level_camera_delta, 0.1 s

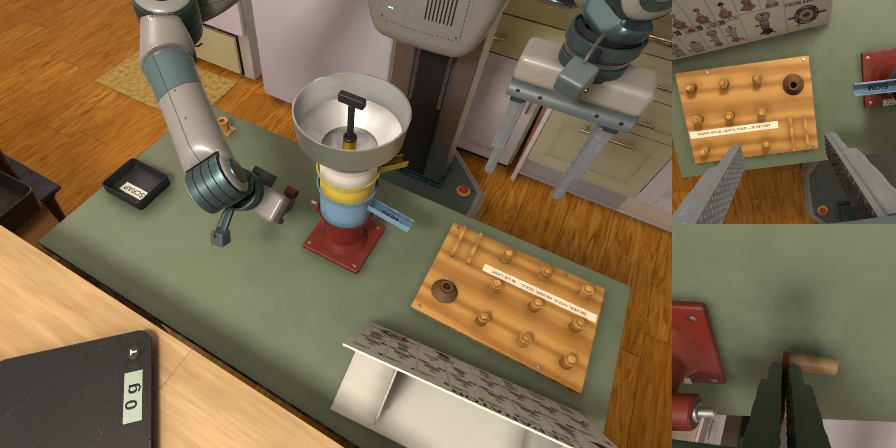R -94 681 537, 28 81 51, -83 -6 56, 6. L 260 415 379, 0 100 0, -87 0 49, 80. Base. Camera 716, 1 82 58, 100 -2 0

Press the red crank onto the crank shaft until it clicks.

R519499491504493490494 L500500500500500500500 B500500500
